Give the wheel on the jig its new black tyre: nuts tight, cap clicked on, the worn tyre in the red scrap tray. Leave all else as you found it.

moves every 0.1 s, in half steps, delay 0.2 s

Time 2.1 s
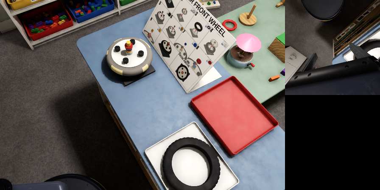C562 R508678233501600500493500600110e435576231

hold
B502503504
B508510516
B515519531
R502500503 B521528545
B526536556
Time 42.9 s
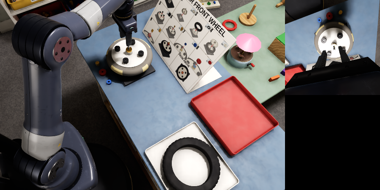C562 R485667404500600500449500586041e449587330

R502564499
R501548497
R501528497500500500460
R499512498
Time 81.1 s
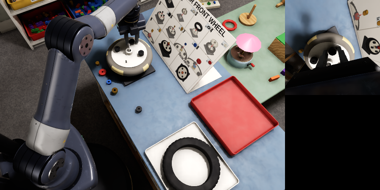C562 R491686419500600500596500527033e455603346

hold
hold
R498498497500474500500
R498498497502426499500
R499498496503394501500
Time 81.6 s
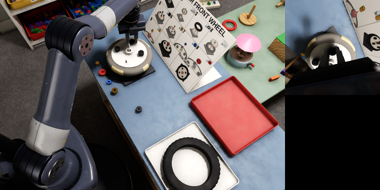C562 R491686420500600500597500523023e455603346

R499498496501384502500
R499498498500380500500
R498500497500380500500
R498498497501380502500
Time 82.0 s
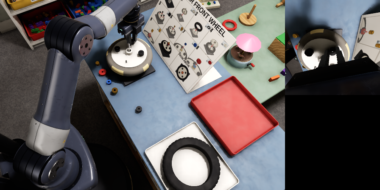C562 R491686419500600500561500579023e455602346

R498498497501380502500
R498498497501380502500
R498498497501382502500
R498498497499382503500
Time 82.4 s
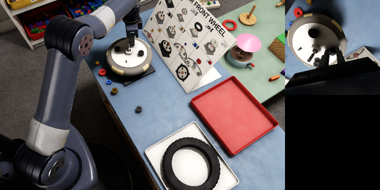C562 R491686420501600500476500597023e455602346

R498498497499380503500
R498498497501380502500
R498498497501380502500
R498498497499382503500
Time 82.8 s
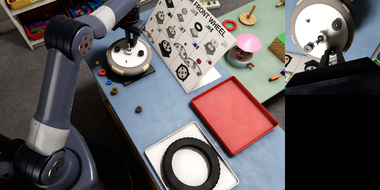C562 R491686420501600500410501543023e455602346

R498498497499380503500
R499498496499378503500
R499498496499380503500
R499498496499380503500
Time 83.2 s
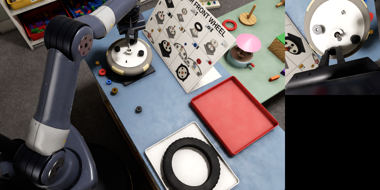C562 R491686420501600500410501457023e455602346

R498498497500380500500
R498498497500380500500
R499498496498378501500
R499498496498382501500
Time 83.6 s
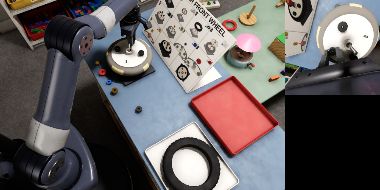C562 R491686420500600501476501403023e455602346

R499498496500382500500
R499498496500408500510
R499498496498452501500
hold
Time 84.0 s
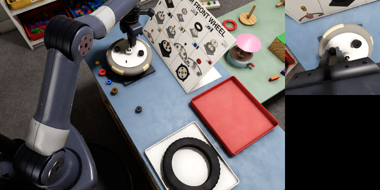C562 R491686420500600501551500414023e455602346

hold
hold
hold
R499498498500550500500
R499498498500600500500
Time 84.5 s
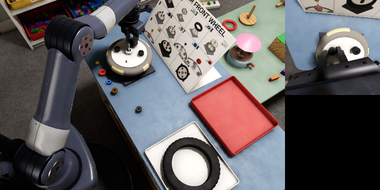C562 R491686419500600500576500435033e455603346

R499498498499620498500
R501498497499618498500
R501498497500618500500
R501498497500620500500
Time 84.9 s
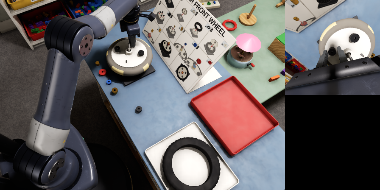C562 R490686419500600500517500401033e455603346

R499498498499618498500
R499498498499620498500
R499498498500618500500
R501498497500620500500
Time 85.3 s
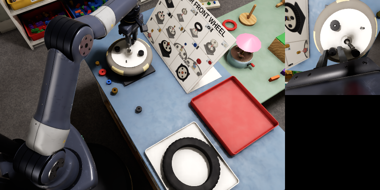C562 R491686419500600500434500425033e455603346

R501498497500620500500
R499498498500618500500
R498498497500618500500
R499498498500618500500
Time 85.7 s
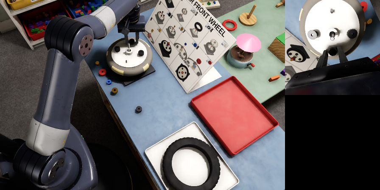C562 R491686419500600500400500493033e455602346

R499498498500620500500
R499498498498618501500
R501498497498620501500
R501498497499618498500
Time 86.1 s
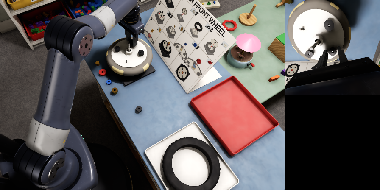C562 R490686419500600500441500580033e455602346

R499498496499620498500
R498498497500618500500
R499498498500620500500
R499498498499620498500
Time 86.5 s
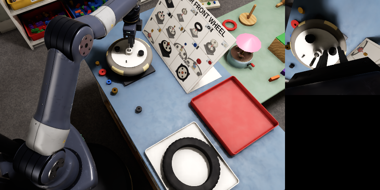C562 R491686419500600500524500597033e455603346

R499498498499618498500
R501498497500610500466
R501498497500572500500
R501498497500526500500
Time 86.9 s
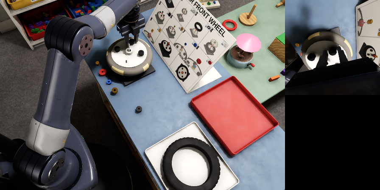C562 R490686419500600500585500553033e455603346

R499498498
R499498498500492500500
R499498498502450499500
R499498498502406499500
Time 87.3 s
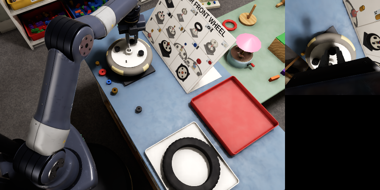C562 R491686419500600500597500523023e455603346

R499498498500386500500
R499498498501380502500
R499498498503380501500
R498498497501380502500
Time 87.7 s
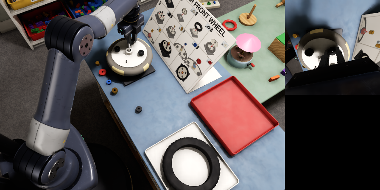C562 R491686419500600500569500572023e455603346

R498498497501380502500
R498498497501380502500
R499498496501380502500
R499498496501380502500
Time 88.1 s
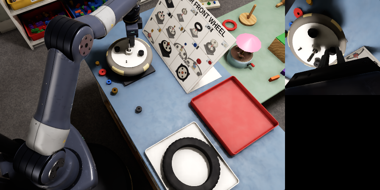C562 R491686420500600500477500597023e455603346

R498498494501380502500
R498498494501382502500
R498498494498382501500
R498500494498380501500
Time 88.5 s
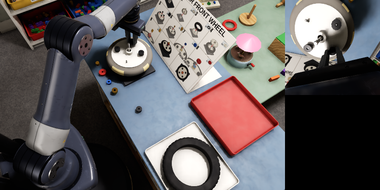C562 R491686420501600501410500543023e455602346

R499500496498378501500
R499500496498380501500
R501500494501380502500
R501498494501382502500
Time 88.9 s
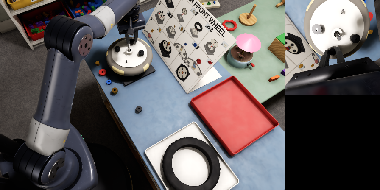C562 R490686420500600500410500456023e455602346

R501498494500380500500
R499498496500380500500
R499498496500380500500
R499498496500382500500
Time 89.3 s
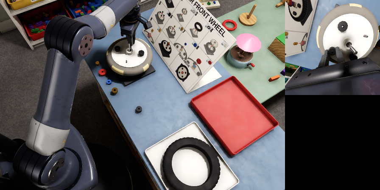C562 R491686420500600501477501403023e455602346

R499498496500380500500
R499498496500388500511
R501498497498432501500
R499498498498476501500
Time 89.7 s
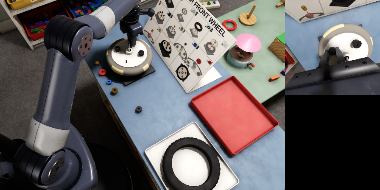C562 R491686420500600501553501415023e455602346

R499498498500496500500
R499496498500508500500
R499498498500550500500
R499500498500594500500
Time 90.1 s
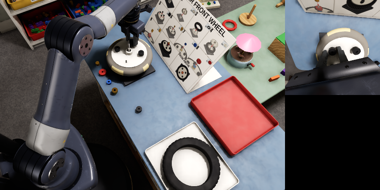C562 R491686419500600500575500434034e455603346

R501498497499614498500
R501496497499618498500
R498498497500620500500
R498498497500622500500
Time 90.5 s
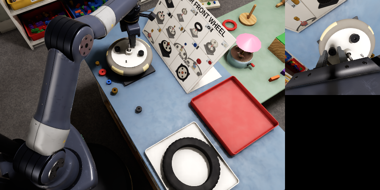C562 R491686419500600500518500402034e455603346

R501498497499620498500
R501498497499620498500
R499498498500620500500
R499498498500618500500
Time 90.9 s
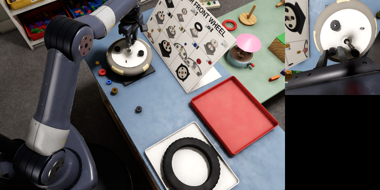C562 R491686419500600500434500425034e455602346

R499498498500618500500
R499498498500618500500
R501498497500618500500
R501498497500620500500
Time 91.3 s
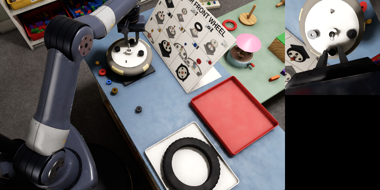C562 R491686419500600500400500493034e455602346

R499498498500620500500
R499498498500618500500
R499498498498620501500
R499498496498616501500
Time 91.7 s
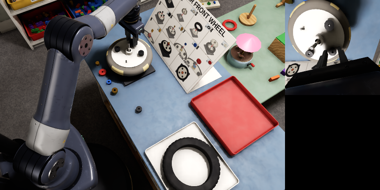C562 R491686420500600500441500581034e455602346

R501498497499620498500
R499498498499612498466
R499498498500572500500
hold
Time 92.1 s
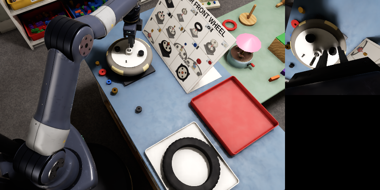C562 R491686419500600500524500597034e455602346

hold
hold
hold
R498498497500450500500
R498498497500402500500
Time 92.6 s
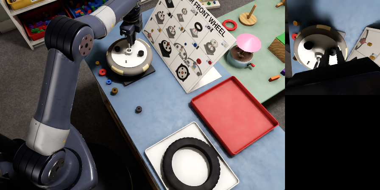C562 R491686420500600500544500590023e455603346

R499498496500384500500
R501498497501380502500
R501496497501382502500
R499496498501382502500
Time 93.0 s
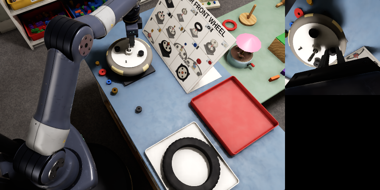C562 R491686419500600500476500597023e455602346

R499496498503380501500
R499496498501382502500
R499496498501382502500
R499496498500380500500
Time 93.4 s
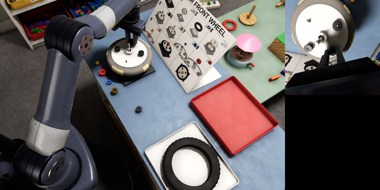C562 R491686419500600500410500543023e455602346

R498496497501382502500
R498496497501382502500
R498496497500380500500
R498496497500382500500
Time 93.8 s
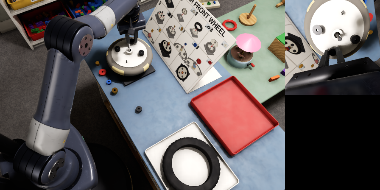C562 R491686420500600500410500457023e455602346

R498496497498382501500
R499494496498380501500
R499494496498380501500
R499498496501382502500
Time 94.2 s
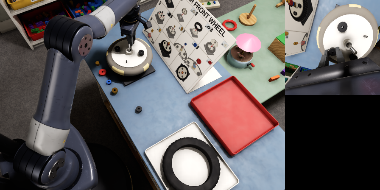C562 R491686420500600500478500403023e455602346

R498500497501382502500
R499498496500390500500
R498498497500430500500
R499498496500474500500
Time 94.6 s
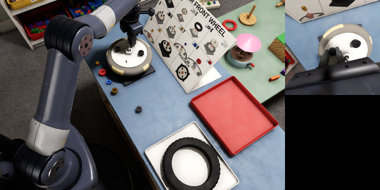C562 R491685420500600500561500420023e455602346

hold
hold
R499486496
R499468496500504500500
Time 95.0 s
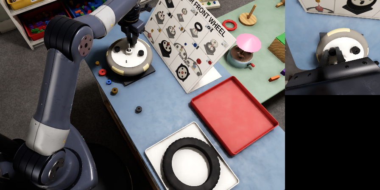C562 R491685420500600500576500435023e455602346

R498442489500514500500
R500426481500528500500
R500430460500554500500
R499450441500576500500
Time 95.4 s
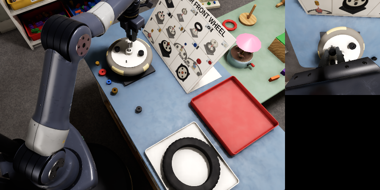C562 R490677418500600500571500430023e454600344

R498474427500588500500
R498498425497588499500
R496516426497590499500
R496524426498592501500
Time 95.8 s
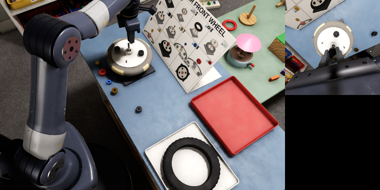C562 R490668406500600501522501403023e452591334

R496530426500592500500
R499532429500592500500
R498534432499590498500
R498538432497592499500
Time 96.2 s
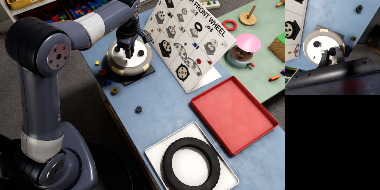C562 R490674390500600501456501410023e449584324

R498540432498594501500
R498540432500592500500
R496540433500592500500
R496540433500592500500
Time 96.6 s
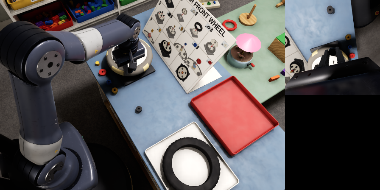C562 R490683376500600500409500459023e448581317

R499540433498592501500
R499540433497592499500
R498540435499592498500
R496538433499590498500
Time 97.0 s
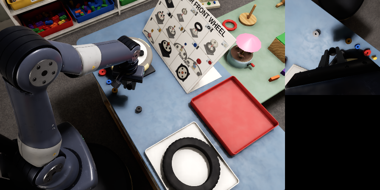C562 R489692362500600500403500526023e448579312

R496536428500580500500
R498538427500566500500
R497534442500540500500
R499528458498520501500
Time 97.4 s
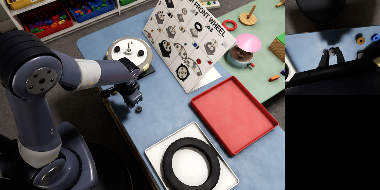C562 R489701347500600500437500578023e449578308

R500522478
R500518493500502500515
R499510498
hold
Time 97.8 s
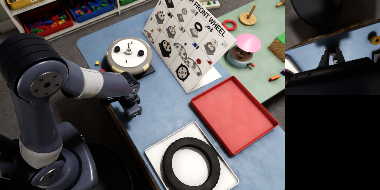C562 R489706340499600500449500586023e452578307

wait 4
R500500500
hold
R502502499
R502500499
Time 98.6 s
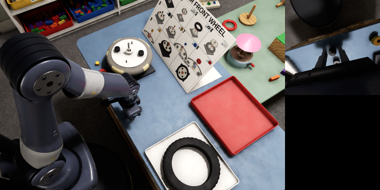C562 R488708340500600500449500586038e453579308

hold
hold
R500486500
R499470503
R502450513499508498500
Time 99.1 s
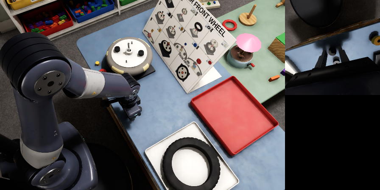C562 R489708340500600500449500586038e453579308

R505438530499524498500
R512438554500550500500
R516448576500574500500
R518456589500590500500
